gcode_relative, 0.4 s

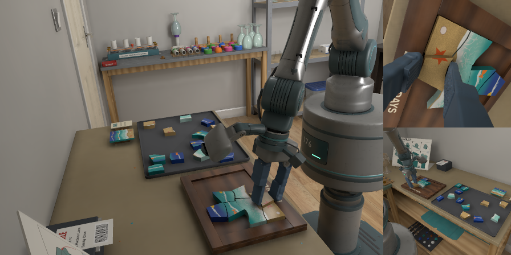R 546 307 44, 23 1 -97, 97 7 23, 36. Base. Camera 856 878 515, -25 -88 -40, -95 30 -8

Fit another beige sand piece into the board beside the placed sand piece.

G91 G1 X1.0 Y0.0 Z-1.7 A-0.1 B0.1 C0.0 S51.1
